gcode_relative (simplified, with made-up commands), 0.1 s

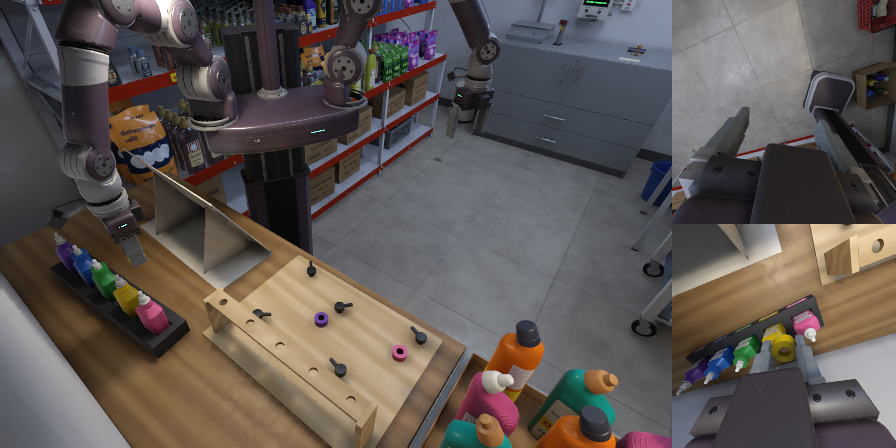R 359 -417 215, 0 2 -100, 93 36 1, 32. L 239 499 295, 0 0 -100, 0 -100 0, 94. Base. Camera 1036 -225 762, -72 29 -64, 36 93 1

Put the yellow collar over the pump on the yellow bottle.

T1 G91 G1 X-3.1 Y-17.1 Z-1.7 A0.1 B-0.1 C2.8 S22.2
T2 G91 G1 X-0.3 Y-0.4 Z0.2
